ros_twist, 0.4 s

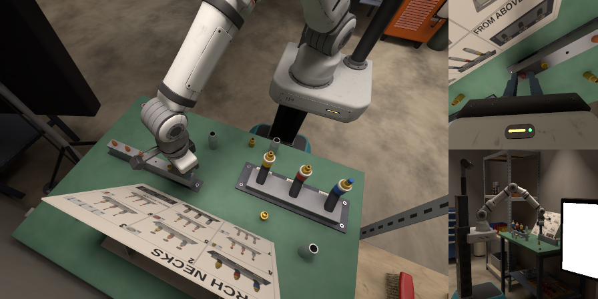R 591 -259 76, -1 1 -100, -44 -90 0, 23. Base. Camera 795 -57 609, -50 -19 -84, -38 93 1

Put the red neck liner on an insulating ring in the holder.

twist: {linear: {x: -0.001, y: 0.000, z: -0.012}, angular: {x: 0.00, y: 0.00, z: 0.00}}
gripper: {position: 0.000}
cmd_vel: {linear: {x: 0.000, y: 0.000}, angular: {z: 0.000}}
